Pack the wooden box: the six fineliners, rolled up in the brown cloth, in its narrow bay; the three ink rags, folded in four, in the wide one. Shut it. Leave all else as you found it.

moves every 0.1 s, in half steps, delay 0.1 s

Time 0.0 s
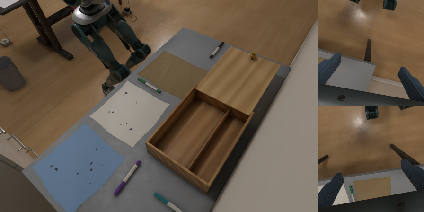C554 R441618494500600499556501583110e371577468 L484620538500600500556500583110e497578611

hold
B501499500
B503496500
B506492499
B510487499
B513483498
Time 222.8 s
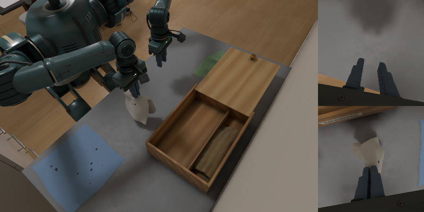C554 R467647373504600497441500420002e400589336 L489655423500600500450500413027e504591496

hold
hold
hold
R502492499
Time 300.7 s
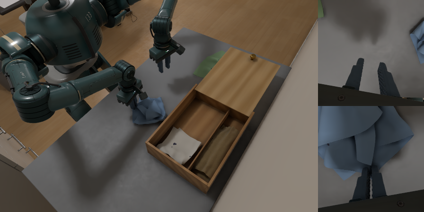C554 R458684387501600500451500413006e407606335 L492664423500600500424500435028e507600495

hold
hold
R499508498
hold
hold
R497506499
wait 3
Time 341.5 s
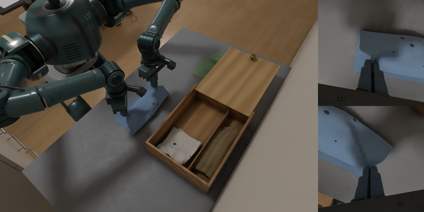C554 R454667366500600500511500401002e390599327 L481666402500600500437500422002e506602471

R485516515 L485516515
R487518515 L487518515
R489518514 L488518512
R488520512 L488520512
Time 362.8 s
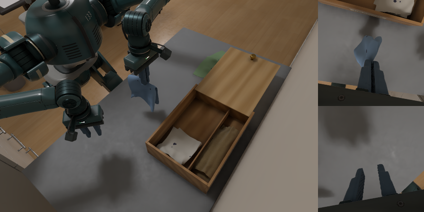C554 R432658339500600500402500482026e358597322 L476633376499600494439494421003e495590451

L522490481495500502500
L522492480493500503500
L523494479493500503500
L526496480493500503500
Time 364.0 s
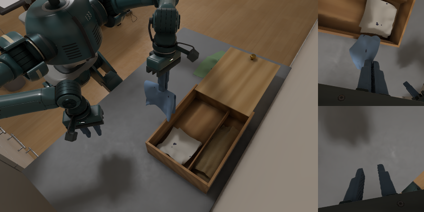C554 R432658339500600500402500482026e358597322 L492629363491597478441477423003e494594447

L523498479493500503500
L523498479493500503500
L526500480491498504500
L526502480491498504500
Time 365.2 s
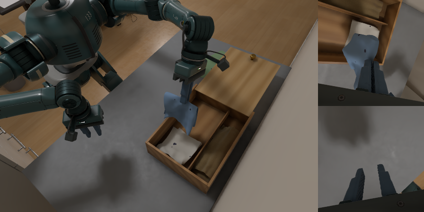C554 R432658339500600500402500482026e358597322 L508629349482590461444458428003e488600436

L516510482493500503500
L511514486
L508512492496498502500
L503510497
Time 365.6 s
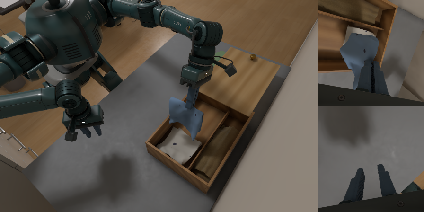C554 R432658339500600500402500482026e358597322 L512632346480588457446454430003e482602429

hold
hold
hold
hold
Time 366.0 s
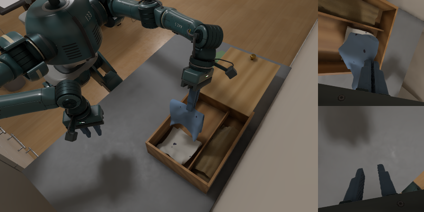C554 R432658339500600500402500482026e358597322 L512633345480588456446453430003e483603430

hold
hold
hold
hold
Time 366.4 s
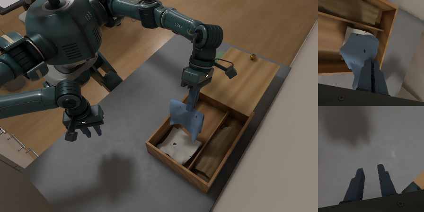C554 R432658339500600500402500482026e358597322 L512633345480588456446453430003e483603430

hold
hold
hold
hold
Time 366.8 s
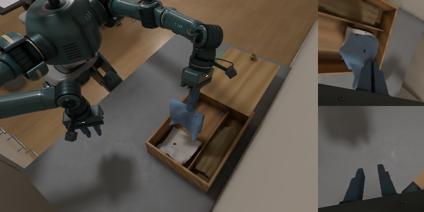C554 R432658339500600500402500482026e358597322 L512633345480588456446453430003e483603430

hold
hold
hold
hold
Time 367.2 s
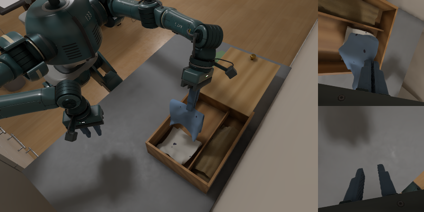C554 R432658339500600500402500482026e358597322 L512633345480588456446453430003e483603430

hold
L501506497
L502510495498500501500
L500516491
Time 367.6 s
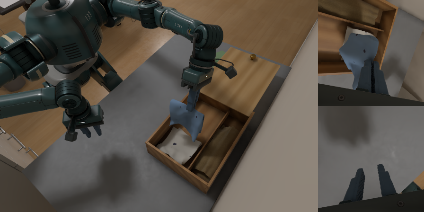C554 R432658340500600500402500482026e358597322 L512633345480588456446453430003e483603430

L500520491496500502500
L500524489496500500500
L501524493
L499524494498500501500
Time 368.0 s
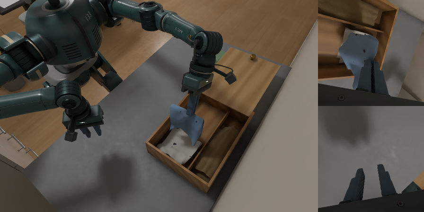C554 R432658339500600500402500482026e358597322 L512638343479586454447451431003e484606430

L497522493498500501500
L498524495
L498524496
L499522498
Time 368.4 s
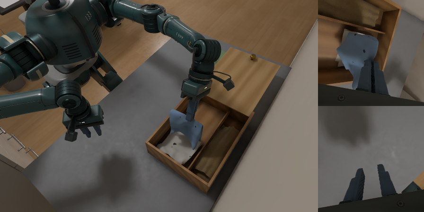C554 R432658339500600500402500482026e358597322 L512643342479586453447450432003e486609431

L501522502502500499500
L505520507
L509518511504500498500
L514516516
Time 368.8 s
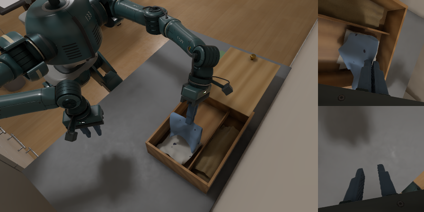C554 R432658339500600500402500482026e358597322 L512647342479586454447451431003e487611432

L512516517504500498500
L513514518505500498500
L513514518505500496500
L514512518505500496500
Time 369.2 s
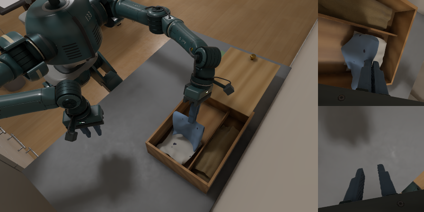C554 R432658339500600500402500482026e358597322 L515651345481588457446454430003e490612435

L515512520505502496500
L513512520505502496500
L513512520505500498500
L514512518507500497500
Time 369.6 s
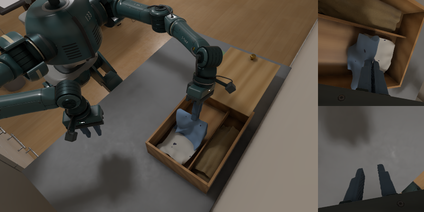C554 R432658339500600500402500482026e358597322 L518654350484590460444458429003e493613438

L514514516507500497500
L512516517507500497500
L513516518507500497500
L511514515505502496500
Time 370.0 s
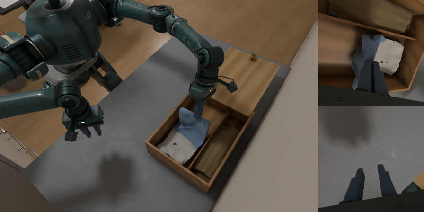C554 R432658339500600500402500482026e358597322 L521657353486592464443463427003e493613439

L509512511505500496500
L507508510504500498500
L505506507
L503504503502500499500
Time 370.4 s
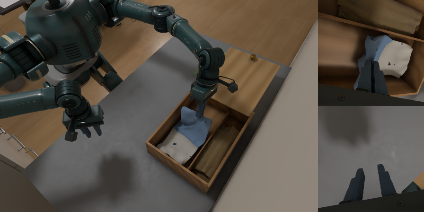C554 R432658339500600500402500482026e358597322 L523659356488594468442467426003e494614440

hold
hold
hold
L502504505502500499500
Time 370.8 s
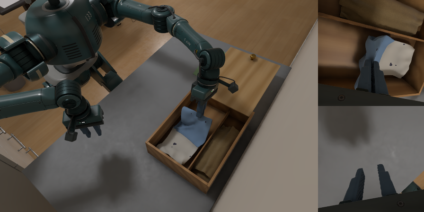C554 R432658339500600500402500482026e358597322 L523660356488594468442468425003e494614440

L505510511505500496500
L508516514507500495500
L511518515507500495500
L509520516508500494500
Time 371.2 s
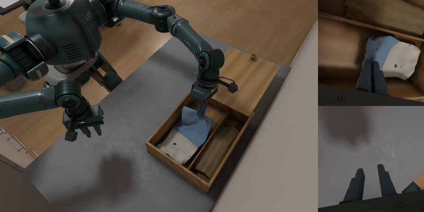C554 R432658339500600500402500482026e358597322 L525662359491595472441472424003e495614441

L509520516508500494500
L509520516508500494500
L509518516506500493500
L508516514507500495500
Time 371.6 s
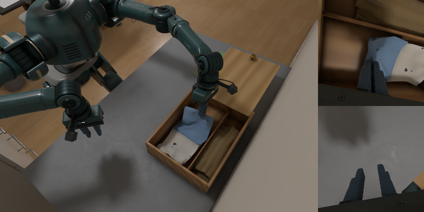C554 R432658339500600500402500482026e358597322 L527666362495597477440479423003e495615441

L507512510505500496500
L502506504
hold
hold
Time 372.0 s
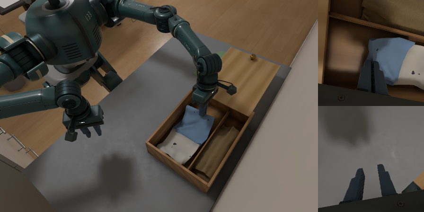C554 R432658339500600500402500482026e358597322 L528669364498598480439482422003e496616443

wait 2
L503502501502500499500
L504506505504500498500
L505510507504500498500
L506510508504500498500
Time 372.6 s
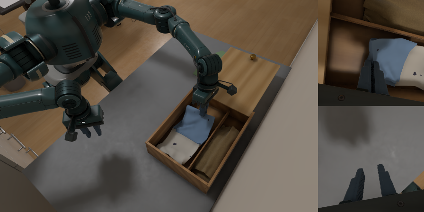C554 R432658339500600500402500482026e358597322 L528669364498598481439484422003e496616442

L506510508505500498500
L505508507
L505508507503500497500
L506508508505500496500
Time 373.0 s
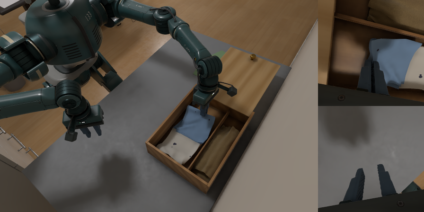C554 R432658339500600500402500482026e358597322 L529671366500599484439487422003e496617442

L505510507
L504510505504500498500
L505510507505500498500
L505508507
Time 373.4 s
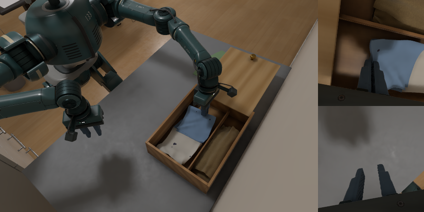C554 R432658339500600500402500482026e358597322 L531673367502599487439491421003e496617442

L505508507504500498500
L506510508504500498500
L503510507505500498500
L505508507
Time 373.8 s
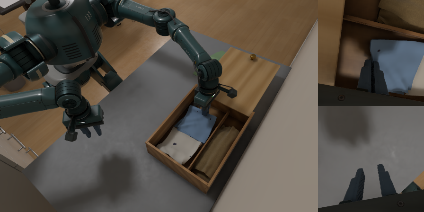C554 R432658339500600500402500482026e358597322 L532675369503599490439494421003e495618441

L504508505503500497500
hold
hold
hold
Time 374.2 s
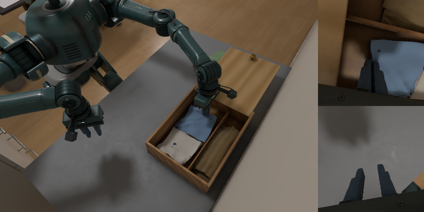C554 R432658339500600500402500482026e358597322 L532677370505600492439497421003e495619441

L500496500500500500513
L499494498
L499494498
L499494498
hold
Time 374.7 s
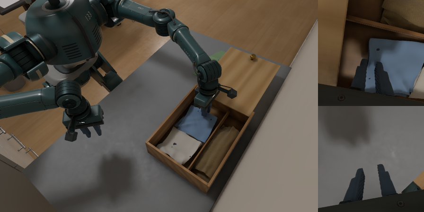C554 R432658339500600500402500482026e358597322 L532676370505600492439497421016e495618440

hold
hold
L499486498
L499472498
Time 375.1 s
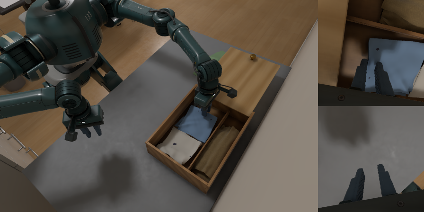C554 R432658339500600500402500482026e358597322 L532675369505600492439497421016e495618440

L497460497
L497456497
L496452500502500499500
L495452502
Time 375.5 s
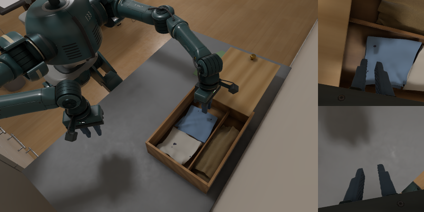C554 R432658339500600500402500482026e358597322 L532668369505600492439497421016e494614440

L493454505504498500500
L494456507504498500500
L492464506504500500500
L495472504
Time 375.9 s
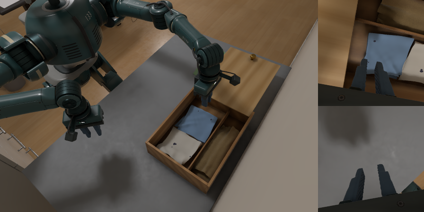C554 R432658339500600500402500482026e358597322 L531658370505600495439499421016e493609439

L496486502
hold
L500500500
hold
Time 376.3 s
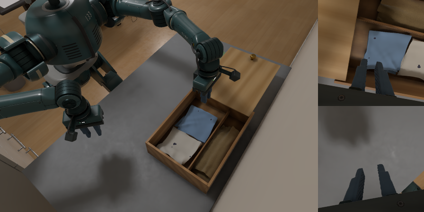C554 R432658339500600500402500482026e358597322 L530654370505600496439500421016e493607439

L501500502500500500514
R502498504500496500500 L501496517
R501498508500490500500 L501494537500498500500
R503496512500484500500 L500490559
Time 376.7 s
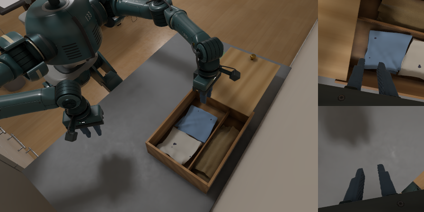C554 R432658340500600500402500481026e358597322 L530654372505600496439500421029e494607441

R503494512500480500500 L498488575500498500500e544474594
R504494514501478502500 L500488583e538476597
R505494515501478502500 L500490583500498500500
R505496515500478500500 L501496582499498498500
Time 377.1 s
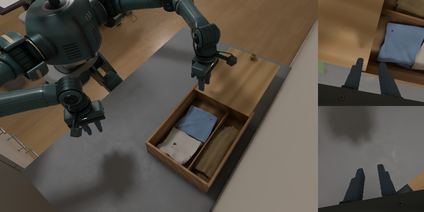C554 R432656342500600500405500467026e359596322 L530651387506600495440500420030e503602460

R505496515500478500500 L502500584497498497500
R505496517500478500500 L504504583497498497500
R507496521502478499500 L506506583496498495500
R509496525502478499500 L504508583496498495500
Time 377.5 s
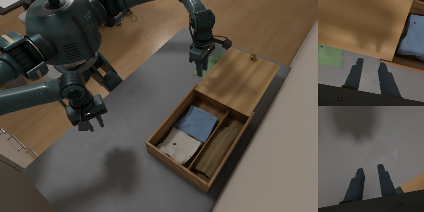C554 R434656346499600500412499452026e362596322 L530651404509599493441500419030e508602481

R510496528500478500500 L504506583496498495500
R512496532500480500500 L505506581497498497500
R513498534500480500500 L506506583498498495500
R512498532500478500500 L506508583498500495500
